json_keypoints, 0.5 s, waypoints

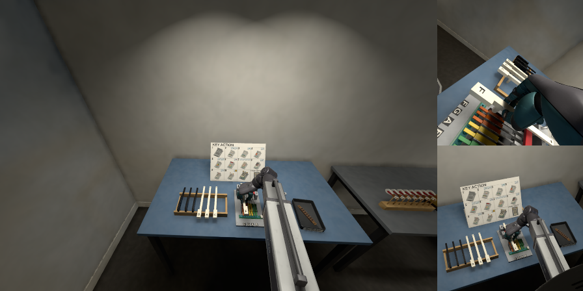R 588 36 113, -5 2 -100, 2 100 2, 8, tips 15 36 122, 23 59 122, 7 60 122, -8 29 71, -16 29 62. Base. Camera 43 173 872, 83 2 -56, 3 -100 0
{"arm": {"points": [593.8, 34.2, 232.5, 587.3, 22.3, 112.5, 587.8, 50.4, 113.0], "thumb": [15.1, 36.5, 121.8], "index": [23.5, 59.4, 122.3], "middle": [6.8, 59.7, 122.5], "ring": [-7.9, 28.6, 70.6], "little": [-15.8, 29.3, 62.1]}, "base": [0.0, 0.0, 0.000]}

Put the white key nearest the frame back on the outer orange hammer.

{"arm": {"points": [593.9, 34.6, 227.6, 587.5, 26.8, 107.7, 587.9, 46.8, 108.0], "thumb": [16.2, 47.5, 117.4], "index": [22.5, 53.5, 120.5], "middle": [6.2, 53.2, 119.7], "ring": [-8.1, 28.5, 67.9], "little": [-14.9, 29.6, 64.3]}, "base": [-0.2, 0.4, 0.000]}
